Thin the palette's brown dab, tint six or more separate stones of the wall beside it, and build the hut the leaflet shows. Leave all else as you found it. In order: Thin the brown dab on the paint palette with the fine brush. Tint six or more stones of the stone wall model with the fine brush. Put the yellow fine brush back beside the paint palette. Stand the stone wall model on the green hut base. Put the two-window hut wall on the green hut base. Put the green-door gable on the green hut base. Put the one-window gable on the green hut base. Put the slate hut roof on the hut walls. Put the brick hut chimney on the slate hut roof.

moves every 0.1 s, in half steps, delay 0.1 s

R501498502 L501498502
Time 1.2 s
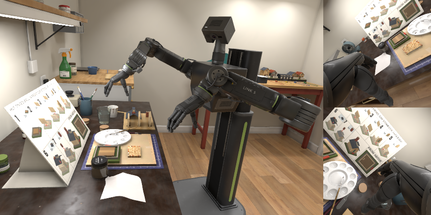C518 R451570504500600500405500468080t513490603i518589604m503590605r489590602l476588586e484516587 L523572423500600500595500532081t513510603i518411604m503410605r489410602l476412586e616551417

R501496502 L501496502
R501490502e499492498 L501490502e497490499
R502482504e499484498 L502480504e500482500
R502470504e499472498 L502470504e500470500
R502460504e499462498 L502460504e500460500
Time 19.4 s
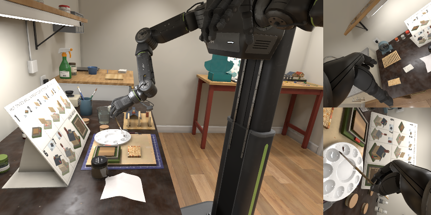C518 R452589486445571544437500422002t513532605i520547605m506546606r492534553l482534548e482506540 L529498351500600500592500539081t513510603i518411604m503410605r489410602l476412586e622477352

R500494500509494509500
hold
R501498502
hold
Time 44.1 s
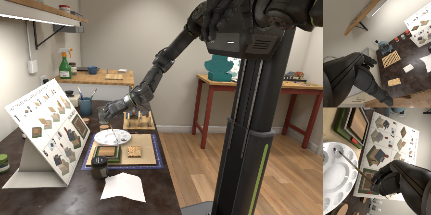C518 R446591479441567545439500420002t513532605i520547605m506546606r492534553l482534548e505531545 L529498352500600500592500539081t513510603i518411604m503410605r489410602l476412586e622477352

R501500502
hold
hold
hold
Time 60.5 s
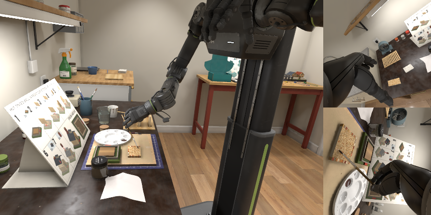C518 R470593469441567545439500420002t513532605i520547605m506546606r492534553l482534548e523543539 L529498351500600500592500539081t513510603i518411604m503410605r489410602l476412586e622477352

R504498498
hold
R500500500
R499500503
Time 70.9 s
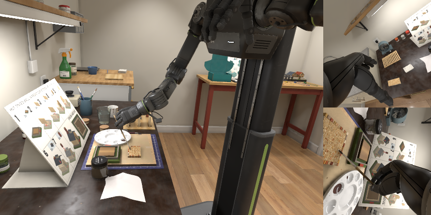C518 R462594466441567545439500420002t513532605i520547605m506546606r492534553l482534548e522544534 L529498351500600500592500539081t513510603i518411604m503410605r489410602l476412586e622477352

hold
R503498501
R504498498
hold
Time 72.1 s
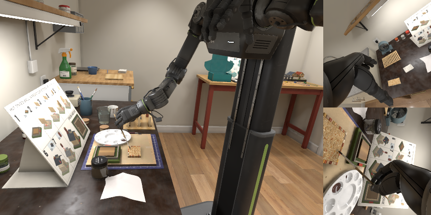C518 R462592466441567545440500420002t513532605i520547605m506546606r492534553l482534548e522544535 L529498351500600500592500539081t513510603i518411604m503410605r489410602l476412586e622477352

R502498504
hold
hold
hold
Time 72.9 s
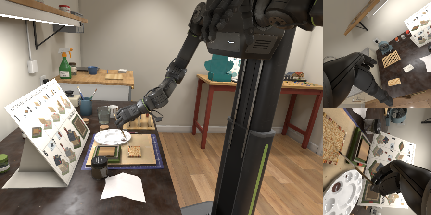C518 R462592466441567545439500420002t513532605i520547605m506546606r492534553l482534548e522544535 L529498351500600500592500539081t513510603i518411604m503410605r489410602l476412586e622477352

R496500511
R493500517
R493504517
R496508511
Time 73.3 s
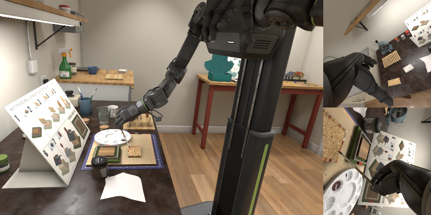C518 R461592468441567545439500420002t513532605i520547605m506546606r492534553l482534548e522543536 L529498351500600500592500539081t513510603i518411604m503410605r489410602l476412586e622477352

hold
R500504504
hold
R501500506
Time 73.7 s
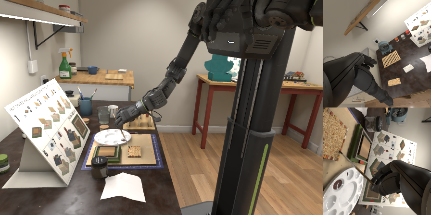C518 R461593468441567545439500420002t513532605i520547605m506546606r492534553l482534548e522543536 L529498351500600500592500539081t513510603i518411604m503410605r489410602l476412586e622477352

hold
hold
R503498501
R504498498
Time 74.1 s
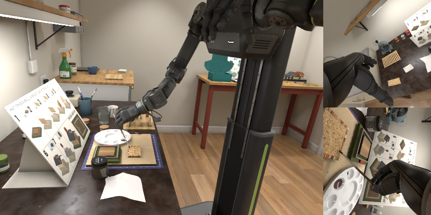C518 R461594468441567545439500420002t513532605i520547605m506546606r492534553l482534548e522543537 L529498351500600500592500539081t513510603i518411604m503410605r489410602l476412586e622477352

hold
R500500500
R499500503
R498498505
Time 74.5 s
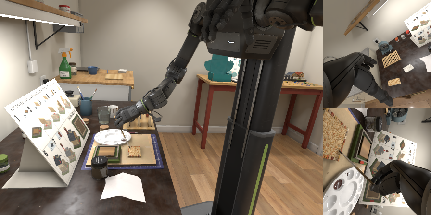C518 R461594468441567545439500420002t513532605i520547605m506546606r492534553l482534548e522543536 L529498351500600500592500539081t513510603i518411604m503410605r489410602l476412586e622477352

R501494506
R503490505
R510492511
R516494514
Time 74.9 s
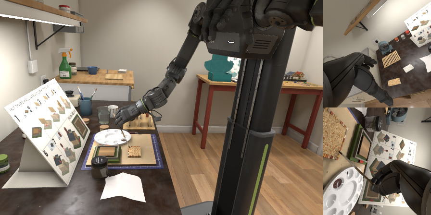C518 R461593469441567545439500420002t513532605i520547605m506546606r492534553l482534548e522543537 L529498351500600500592500539081t513510603i518411604m503410605r489410602l476412586e622477352

R516502514
R510508511
hold
hold
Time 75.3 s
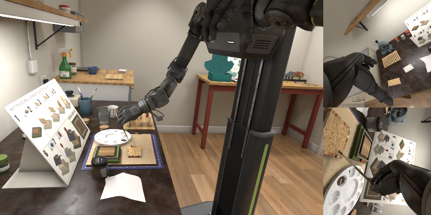C518 R463593470441567545439500420002t513532605i520547605m506546606r492534553l482534548e524543539 L529498351500600500592500539081t513510603i518411604m503410605r489410602l476412586e622477352

R500502504
R501500506
hold
hold
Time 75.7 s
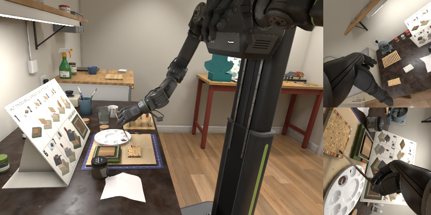C518 R463594471441567545439500420002t513532605i520547605m506546606r492534553l482534548e524543539 L529498351500600500592500539081t513510603i518411604m503410605r489410602l476412586e622477352

R503500501
R504500498
hold
R500498500
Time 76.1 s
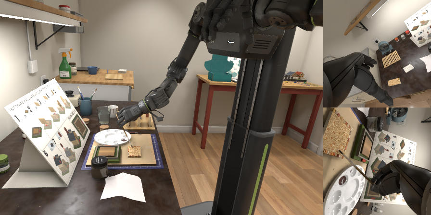C518 R463594470441567545439500420002t513532605i520547605m506546606r492534553l482534548e524543539 L529498351500600500592500539081t513510603i518411604m503410605r489410602l476412586e622477352

R499498503
R498498505
R501494506
R503490505
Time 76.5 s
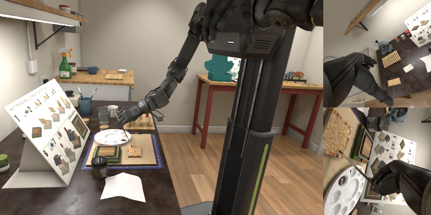C518 R463593470441567545439500420002t513532605i520547605m506546606r492534553l482534548e524543539 L529498351500600500592500539081t513510603i518411604m503410605r489410602l476412586e622477352

R508490507
R511494508
R511502508
R507508505
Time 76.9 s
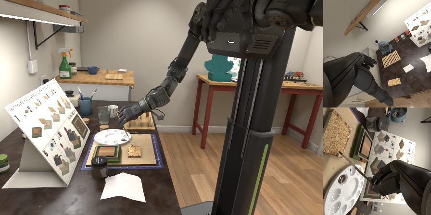C518 R464592471441567545440500420002t513532605i520547605m506546606r492534553l482534548e524543540 L529498351500600500592500539081t513510603i518411604m503410605r489410602l476412586e622477352

R503508505
hold
R500502504
R501500506
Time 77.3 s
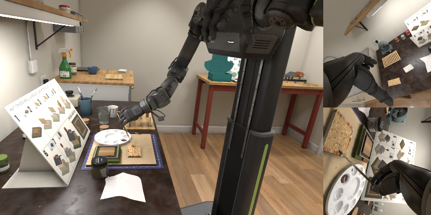C518 R464593472441567545439500420002t513532605i520547605m506546606r492534553l482534548e525543540 L529498351500600500592500539081t513510603i518411604m503410605r489410602l476412586e622477352

R503500505
hold
R503500501
R504498498
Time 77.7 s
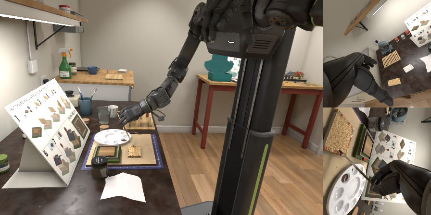C518 R464594472441567545439500420002t513532605i520547605m506546606r492534553l482534548e525543541 L529498351500600500592500539081t513510603i518411604m503410605r489410602l476412586e622477352

R501498497
hold
R499500503
R501498506
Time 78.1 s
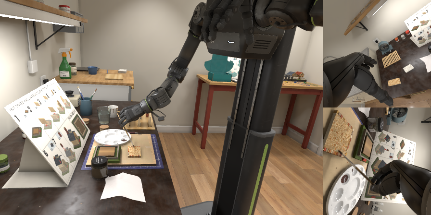C518 R464593471441567545439500420002t513532605i520547605m506546606r492534553l482534548e525543540 L529498351500600500592500539081t513510603i518411604m503410605r489410602l476412586e622477352

R501494506
R500490504
hold
hold
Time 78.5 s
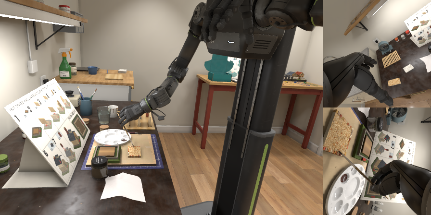C518 R464593472441567545440500420002t513532605i520547605m506546606r492534553l482534548e525543541 L529498351500600500592500539081t513510603i518411604m503410605r489410602l476412586e622477352

hold
R502498504
hold
hold
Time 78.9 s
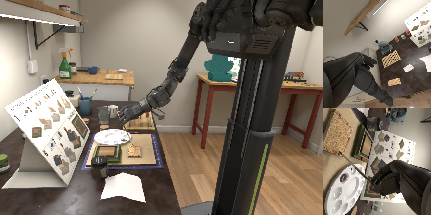C518 R464592472441567545439500420002t513532605i520547605m506546606r492534553l482534548e525543541 L529498351500600500592500539081t513510603i518411604m503410605r489410602l476412586e622477352

hold
hold
hold
hold
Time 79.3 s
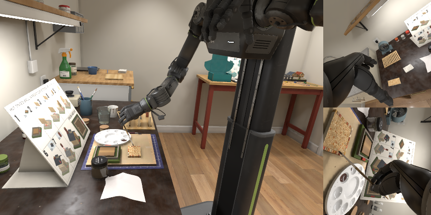C518 R464592472441567545439500420002t513532605i520547605m506546606r492534553l482534548e525543541 L529498351500600500592500539081t513510603i518411604m503410605r489410602l476412586e622477352

hold
hold
hold
hold
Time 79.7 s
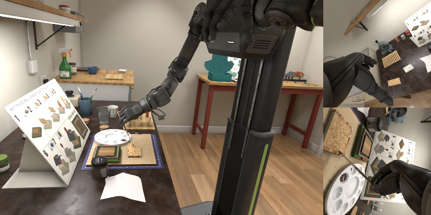C518 R464592472441567545439500420002t513532605i520547605m506546606r492534553l482534548e525543541 L529498351500600500592500539081t513510603i518411604m503410605r489410602l476412586e622477352

hold
R502484504496504497500
R502472508495510494500e492496506
R500476518487526487500e502502499
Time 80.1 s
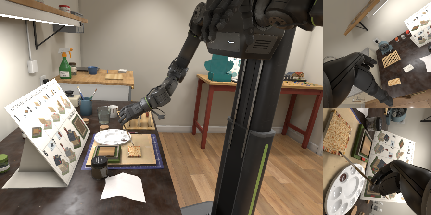C518 R464591472442568545438500422002t513532605i520547605m506546606r492534553l482534548e525543541 L529498351500600500592500539081t513510603i518411604m503410605r489410602l476412586e622477352

R498490528478544480500e529516483
R498506537470558475500e565530465
R498514541467564474500e589536446
R501522547464568478500e597534435
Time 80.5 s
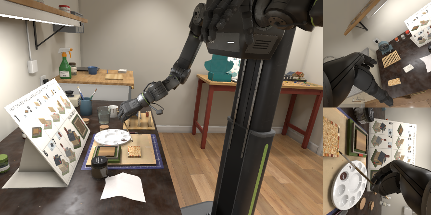C518 R464590476460579547422499437002t513532605i520547605m506546606r492534553l482534548e528544540 L529498351500600500592500539081t513510603i518411604m503410605r489410602l476412586e622477352

R501530551463570480500e584526440
R502534553463570485500e555514459
R502536553462572488500e535508471
R502534553462572492500
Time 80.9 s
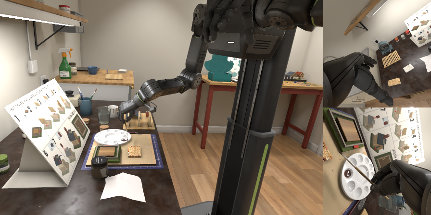C518 R465596484489592538403499475002t513532605i520547605m506546606r492534553l482534548e542549530 L529498351500600500592500539081t513510603i518411604m503410605r489410602l476412586e622477352

R504532552464574496500
R505530554466574499500
R506530553468574503500
R506532553472574507500
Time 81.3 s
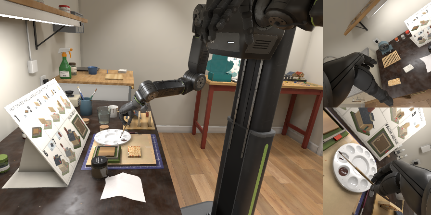C518 R466601491503598521401500515002t513532605i520547605m506546606r492534553l482534548e547550526 L529498351500600500592500539081t513510603i518411604m503410605r489410602l476412586e622477352

R506534553475576508500
R508536552480574510500
R506536548484570508500e510502466
R505530538490556507500
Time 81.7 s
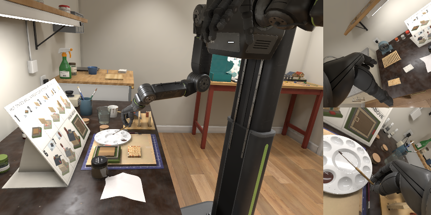C518 R467606498505600508413500549002t513532605i520547605m506546606r492534553l482534548e550550522 L529498351500600500592500539081t513510603i518411604m503410605r489410602l476412586e622477352

R505520527494540505500
R505512518
hold
hold
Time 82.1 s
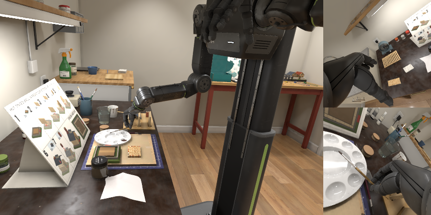C518 R467609502503600503425500567002t513532605i520547605m506546606r492534553l482534548e551550518 L529498351500600500592500539081t513510603i518411604m503410605r489410602l476412586e622477352

R502500504500502500500
hold
hold
R498504501498500501500
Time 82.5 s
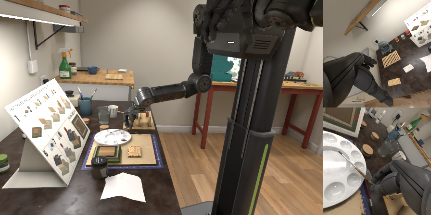C518 R467609502503600503426500567002t513532605i520547605m506546606r492534553l482534548e551550518 L529498351500600500592500539081t513510603i518411604m503410605r489410602l476412586e622477352

R497510499498498501500
R497512499
R498512501
hold
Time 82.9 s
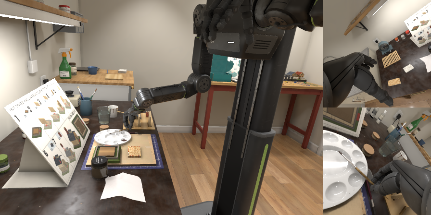C518 R467611502503600502426500567002t513532605i520547605m506546606r492534553l482534548e550550518 L529498351500600500592500539081t513510603i518411604m503410605r489410602l476412586e622477352

hold
hold
R501500502498500501500
hold
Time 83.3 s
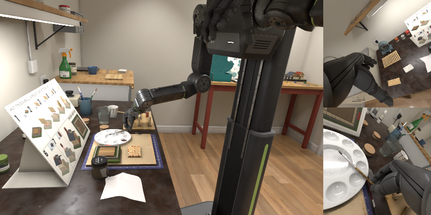C518 R467612502503600502425500567002t513532605i520547605m506546606r492534553l482534548e550550518 L529498351500600500592500539081t513510603i518411604m503410605r489410602l476412586e622477352

hold
Rt500503499i500499500
Rt500501500i500499500m500499500
Rt500499500i500501500m500501500
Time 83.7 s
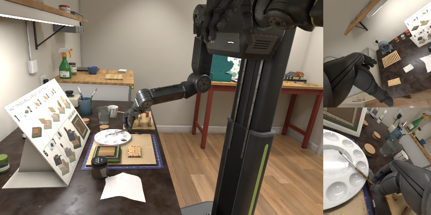C518 R467612502502600502425501567002t513532605i520547605m506546606r492534553l482534548e550550518 L529498351500600500592500539081t513510603i518411604m503410605r489410602l476412586e622477352

Rt500498500m500502500
Rt500498500i500503500m500502500
Rt500497500i500503500m500503500
Rt500495500i500506500m500506500r500500501l500500501
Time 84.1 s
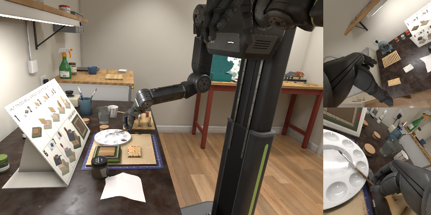C518 R467612502502600502425501567007t513529605i520550605m506548606r492534553l482534548e550550518 L529498351500600500592500539081t513510603i518411604m503410605r489410602l476412586e622477352

Ri500503500r500500502
hold
hold
R501498502
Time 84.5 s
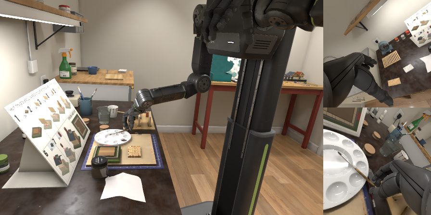C518 R467612502502600502425501567015t513525605i520553605m506553606r492534555l482534549e550550518 L529498351500600500592500539081t513510603i518411604m503410605r489410602l476412586e622477352

R501488502
R501476502
R501462502
R501452502
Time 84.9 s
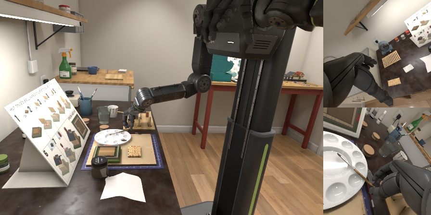C518 R467609501502600502425501567015t513525605i520553605m506554606r492534555l482534549e551550518 L529498351500600500592500539081t513510603i518411604m503410605r489410602l476412586e622477352

R502454504
R502462504
R501476502
hold
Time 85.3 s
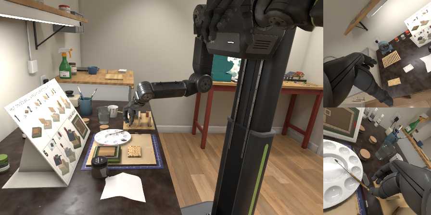C518 R467603502502600502425501567015t513525605i520553605m506554606r492534555l482534549e552550518 L529498351500600500592500539081t513510603i518411604m503410605r489410602l476412586e622477352

hold
hold
hold
hold
